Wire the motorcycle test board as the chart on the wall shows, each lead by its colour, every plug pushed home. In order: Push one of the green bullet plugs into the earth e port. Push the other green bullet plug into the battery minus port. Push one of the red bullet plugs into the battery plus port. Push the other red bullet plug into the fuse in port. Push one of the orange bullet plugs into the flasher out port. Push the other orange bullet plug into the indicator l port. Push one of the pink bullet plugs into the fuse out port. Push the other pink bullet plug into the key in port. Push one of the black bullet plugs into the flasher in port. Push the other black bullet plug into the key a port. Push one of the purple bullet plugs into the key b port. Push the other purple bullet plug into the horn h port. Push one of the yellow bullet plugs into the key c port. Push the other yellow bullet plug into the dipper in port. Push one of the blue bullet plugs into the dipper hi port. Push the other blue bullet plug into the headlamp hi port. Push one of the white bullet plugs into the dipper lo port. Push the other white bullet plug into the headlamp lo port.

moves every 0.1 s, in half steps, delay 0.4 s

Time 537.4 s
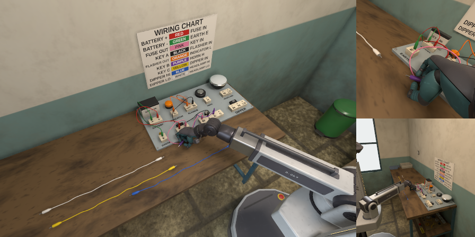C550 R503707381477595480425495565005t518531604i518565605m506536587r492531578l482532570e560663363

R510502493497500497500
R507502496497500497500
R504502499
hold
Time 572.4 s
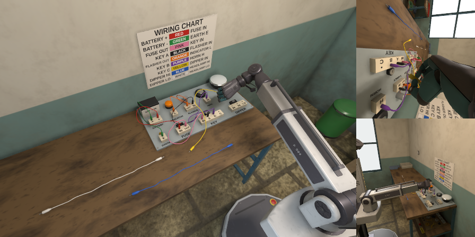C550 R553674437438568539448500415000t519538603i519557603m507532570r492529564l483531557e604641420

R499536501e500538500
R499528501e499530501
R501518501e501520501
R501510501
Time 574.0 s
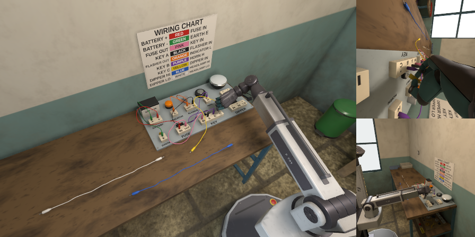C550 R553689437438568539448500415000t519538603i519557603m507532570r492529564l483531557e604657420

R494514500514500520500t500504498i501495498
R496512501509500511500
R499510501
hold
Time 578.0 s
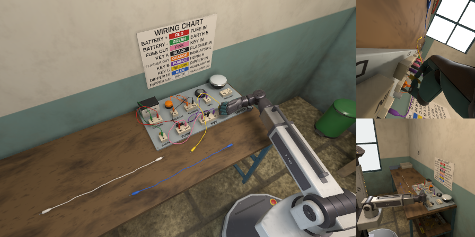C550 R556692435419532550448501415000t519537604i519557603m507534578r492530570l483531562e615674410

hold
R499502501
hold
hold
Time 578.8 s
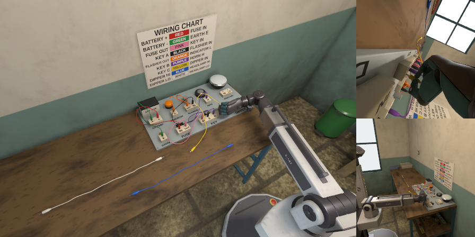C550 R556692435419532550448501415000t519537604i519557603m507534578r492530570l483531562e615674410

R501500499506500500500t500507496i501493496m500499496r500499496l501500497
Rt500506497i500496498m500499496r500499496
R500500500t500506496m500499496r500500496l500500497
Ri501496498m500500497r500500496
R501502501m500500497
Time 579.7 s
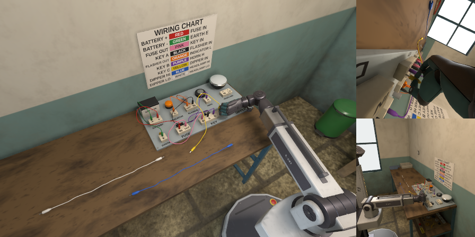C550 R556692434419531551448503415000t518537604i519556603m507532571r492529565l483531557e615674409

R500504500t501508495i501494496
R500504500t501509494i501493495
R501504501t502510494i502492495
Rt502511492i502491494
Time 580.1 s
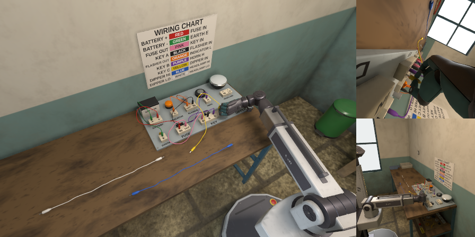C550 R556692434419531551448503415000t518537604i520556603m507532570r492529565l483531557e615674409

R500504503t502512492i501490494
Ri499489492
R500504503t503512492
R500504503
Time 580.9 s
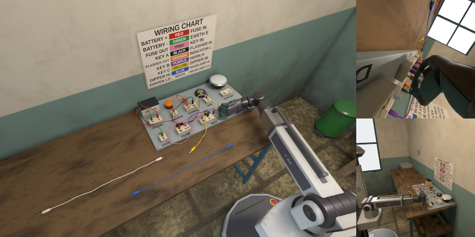C550 R556693434419531551448503415000t518538604i520557603m507532570r492529564l483531557e615675409

Ri501496498
Rt500507496i501495497
Rt500508495i501494496
Rt500509494i501492495
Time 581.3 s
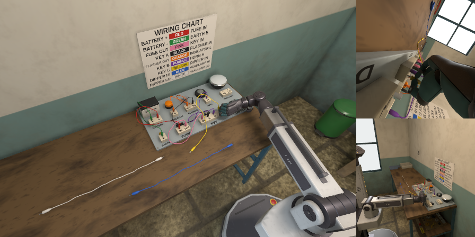C550 R556693434419531551448503415000t520537604i519557603m507532570r492529564l483531556e615675409

Rt500506497i501496498
R500500500503500500500
R500502500506500500500
R500500500506500500500
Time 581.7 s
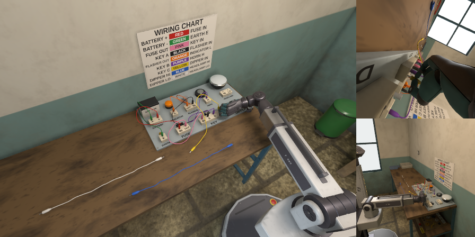C550 R556693434419531551448503415000t520537604i519557603m507532570r492529564l483531556e615675409

R501500499
R503500500
R500500503
R499502504
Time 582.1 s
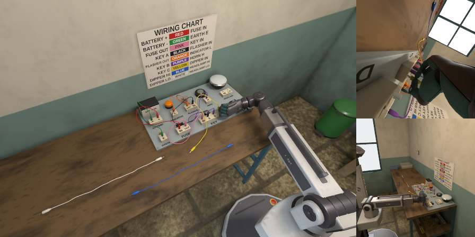C550 R556693434419529551448505415000t519537604i519557603m507532570r492529564l483531556e615675409

R497502503
R497502500
R499502499
R501502499
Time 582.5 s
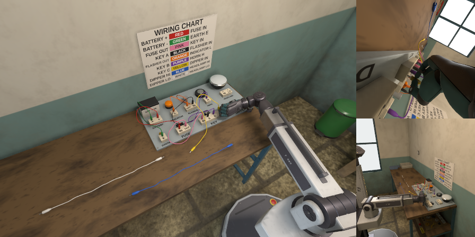C550 R556693434419529552448506415000t519538604i520557603m507532570r492529564l483531556e615675408

R503502500
R504502501
R501502504
hold
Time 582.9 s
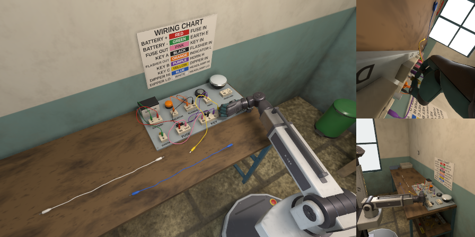C550 R556693434419529552448506415000t519538604i519557603m507532570r492529564l483531556e615675408

R499502501t502506496i501494497
hold
Rt502507496
Rt501507496
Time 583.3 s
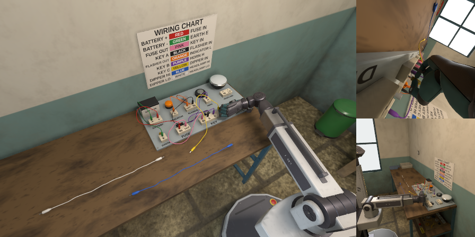C550 R556693434419529552448506415000t519538604i519557603m507532570r492529564l483531556e615675408

Rt500507496
hold
R499498501497500497500
R496490504493500487500
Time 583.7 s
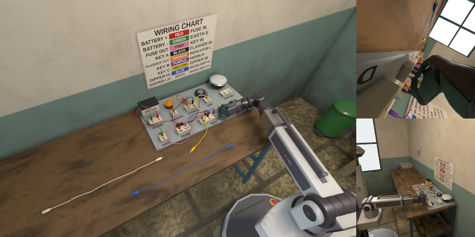C550 R556694434419529552448506415000t520537604i520557604m507532570r492529564l483531556e615675408

R490488507486502475500
R487492510479504465500
R487496510476504462500
R489496509479502468500
R493498507486500477500
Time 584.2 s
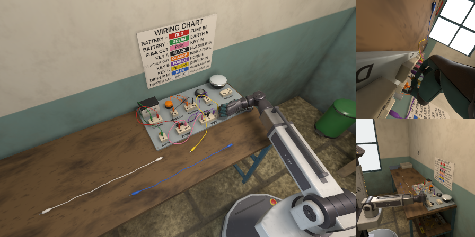C550 R555693434421534551448506415000t520537604i520557604m507532570r492529564l483531556e614673409

R496498504493500487500
R499500501
hold
hold
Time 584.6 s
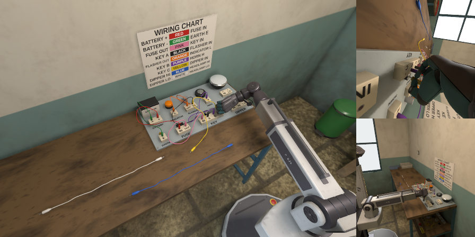C550 R553693436434560545447506415000t520537604i520557604m507532570r492529564l483531556e606662414

hold
hold
hold
hold
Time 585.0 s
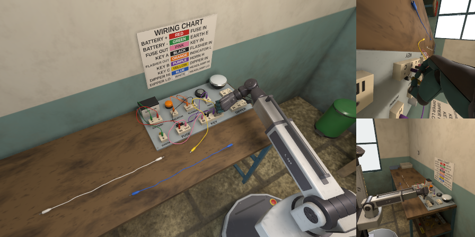C550 R553693436437565543448506415000t520537604i520557604m507532570r492529564l483531556e603660416

R501498501
R501492501e500492500
R501484501e500484500
R499476501e499476501
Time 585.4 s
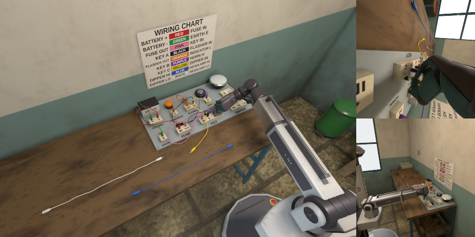C550 R553693436437565543448506415000t520537604i520557604m507532570r492529564l483531556e604660416

R499468501e499468501
R501460501e500460500
R501452501e501454501
R501448501e500450500
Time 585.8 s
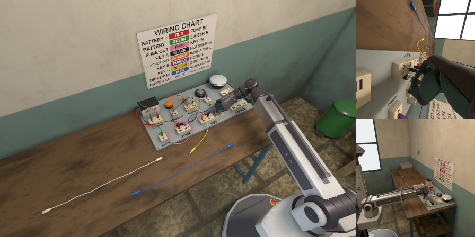C550 R553691436437565543448506415000t520537604i520557604m507532570r492529564l483531556e604658416

R500454500e500456500
R501460501e500460500
R501460501e500460500
R501460501e500460500
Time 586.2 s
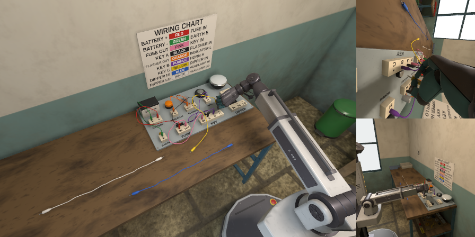C550 R553682436437565543448506415000t520537604i520557604m507532570r492529564l483531556e604650416

R499458501e499458501
R499456501e499456501
R501456501e500456500
R501456501e500456500
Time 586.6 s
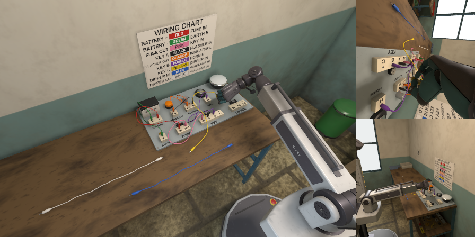C550 R553673436437565543448506415000t520537604i520557604m507532570r492529564l483531556e604640416

R501456501e500456500
R501454501e500454500
R501454501e500454500
R500454503e499454501
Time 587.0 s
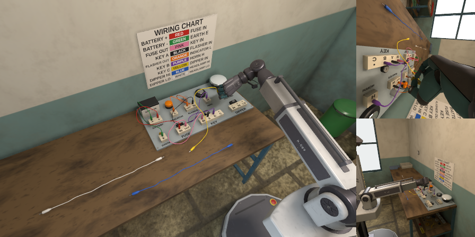C550 R553663436437565543448506415000t520537604i520557604m507532570r492529564l483531556e604631416

R500454503e499454501
R500456500e500456500
R500456500e500456500
R501454501e500454500
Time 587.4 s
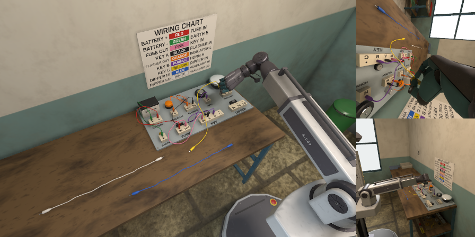C550 R553655436437565543448506415000t520537604i520557604m507532570r492529564l483531556e604621416

R500454503e499454501
R501454501e500454500
R501454501e500454500
R501454501e500454500
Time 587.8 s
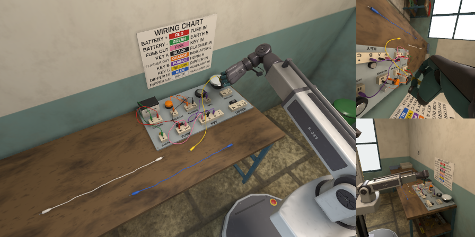C550 R553644436437565543448506415000t520537604i520557604m507532570r492529564l483531556e604611416

R500454503e499454501
R500456503e499456501
R501462501e500462500
R501470501e500468500
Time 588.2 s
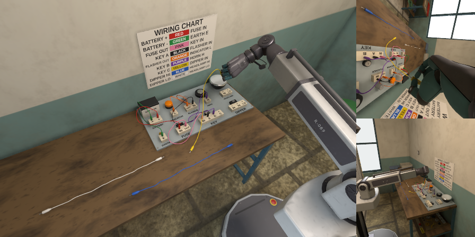C550 R553634436437565543448506415000t520537604i520557604m507532570r492529564l483531556e604601416

R501478501
R500486503e499484499
hold
hold
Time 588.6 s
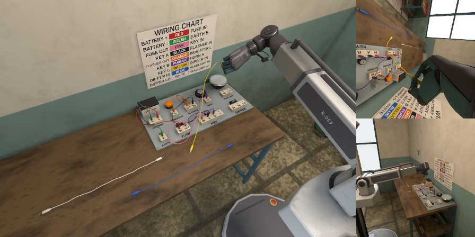C550 R553624436437565543448506415000t520537604i520557604m507532570r492529564l483531556e604592416

hold
hold
hold
R496500493
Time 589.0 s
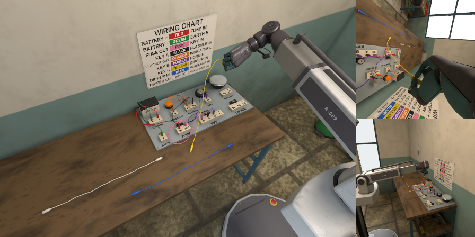C550 R553621436437565543448506415000t520537604i520557604m507532570r492529564l483531556e604588416

R490500484499500499500
R486498477
R482498470497498497500
R470500453494496494500
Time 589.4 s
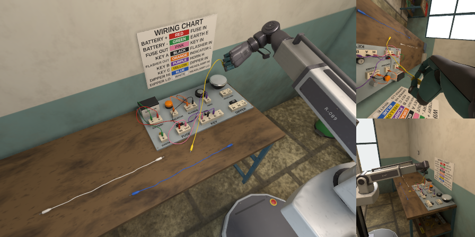C550 R553621436437565543448506415000t520537604i520557604m507532570r492529564l483531556e604588416

R460500435494494492500
R450506419493492487500
R443514410489490483500
R443536412484486476500i501494496
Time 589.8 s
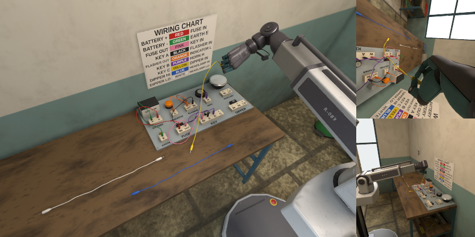C550 R550621431438566542448506415000t520537604i520557604m507532570r492529564l483531556e601588412

R449558421483482472500t500508495i501493495
R457580435482482468500t500510494i501492494
R463594444483480463500t500511493i502491494
R467600448484478462500t500512492i502490494
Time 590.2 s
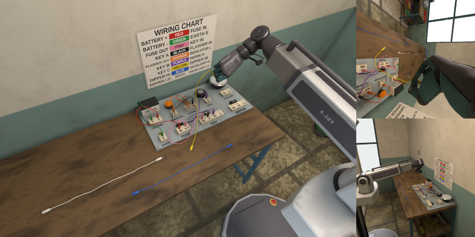C550 R539623414443574535453506412000t520537604i520557604m507532570r492529564l483531556e589587401

R469600452484478462500t500514491i501489493
R470600453487480462500t500510495i499493496
R472600455490480462500i500493496
R476594462493482467500
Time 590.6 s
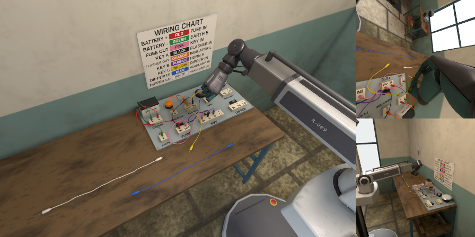C550 R531637400456588520465504407000t520537605i519556603m507532570r492529564l483531556e571596396

R487556482494490483500t502510494i502492495
R499514496i502491494
Ri502491494
R501500501500500500500t501506496i501494496m500499498r500500497l500500498
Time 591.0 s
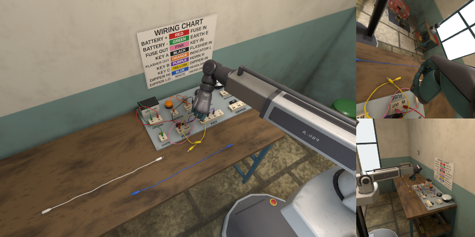C550 R524663387484599505483502402000t517543602i520552601m507532570r492529564l483531556e550612394

Rt500500499i500500499r500499497
Rt500499500i500501500m500500501r499500499l501500501
Rm500501505r499501503l501500505
Rm500501507r499501505l501500507
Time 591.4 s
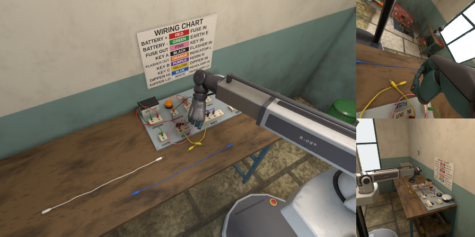C550 R523670384492600502487501401000t517543603i520552601m507532570r492529564l483531556e544618394

Rm500501506r500501504l501501506
Rm500501504r500501503l501501505
Rt501506497i501495497m500501503
Rt502510494i502491494m500501500r500500499l500500501
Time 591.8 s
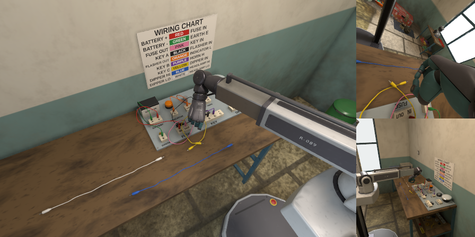C550 R522670384492600502487501401000t517541603i520553602m507532570r492528563l483530556e544618394

Rt502510494m500499496r500499496l501500498
Rt501504498i500497498l501500496
Rt500499500i500501500m500499496r500499496
Ri500502500r499500497l500500499
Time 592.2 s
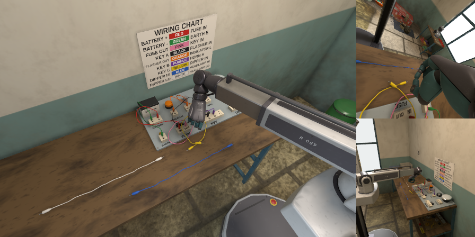C550 R522670384492600502487501401000t517542603i521553601m507533577r492530570l483531562e544618394

Rt500499500m500500502r499501500l500500503
Rm500501504r499501502l500500504
Rt501504497i501496498m500501505r500501503l501500505
Rt502509494i502492495m500501502r499500500l501500502
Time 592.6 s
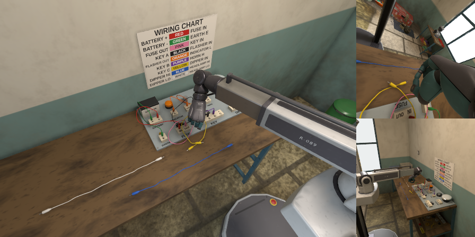C550 R522670384492600502487501401000t517542603i520552601m507532573r492529566l483531558e544618394

Rt502510493i502491494m500500498r500500496l501500499
Rt501505497i501496498m500499496l501500496
Rt500500501i500501501m500499496
Rt500498501i500502501m500500496r500500496
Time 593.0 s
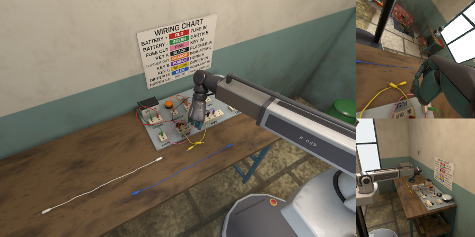C550 R522670384492600502487501401000t517541603i520553601m507533576r492530569l483531561e544618394

Rm499500500r500500499l500500502
R496516501501496496500t501497501i500503501m500500503r500500502
R490536499503492492500t500493501i499508502m500502510r499501507l500501508
R484554496504490484500t500490502i498511503m500502512l500502510
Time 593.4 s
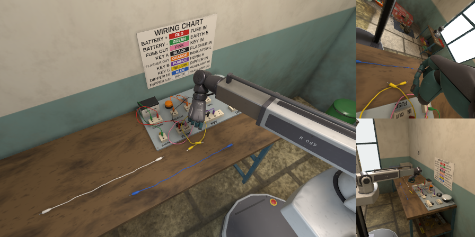C550 R522670384492600502487501401000t517542602i521552600m507533573r492529566l483531558e544618394

R483566497506490475500t500492501i498510503m499503511l500501509
R483572497504494465500i498505502r500500505
R486570497503498460500r500501505l500501504
R489558497503500466500m500501501r500501503
